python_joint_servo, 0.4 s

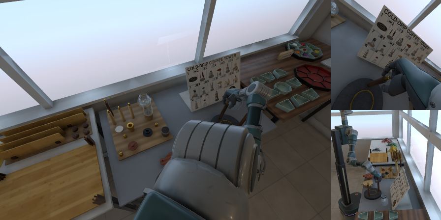R joints -25 22 91 82 47 -74 -38, 29 -694 167, -1 1 -100, 68 -73 -2, 11, tips 8 28 125, 23 64 126, 7 45 70, -10 41 62, -22 41 55. Torso joints 810. Base. Head -61 53. Camera 84 -71 804, 29 -53 -80, -88 -48 0
arm.servo_j([-0.438, 0.385, 1.585, 1.428, 0.829, -1.291, -0.669])
arm.gripper.move(0.011)
arm.move_thumb(0.008, 0.028, 0.125)
arm.move_index(0.023, 0.064, 0.126)
arm.move_middle(0.007, 0.045, 0.070)
arm.move_ring(-0.010, 0.041, 0.062)
arm.move_little(-0.022, 0.041, 0.055)
torso.move(0.810)
base.move(0.000, 0.000, 0.000)
head.move(-1.070, 0.921)

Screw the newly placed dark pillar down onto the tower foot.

arm.gripper.move(0.000)
arm.move_thumb(0.012, 0.048, 0.123)
arm.move_index(0.022, 0.045, 0.121)
arm.move_ring(-0.010, 0.042, 0.061)
arm.move_little(-0.021, 0.041, 0.055)
head.move(-1.069, 0.921)
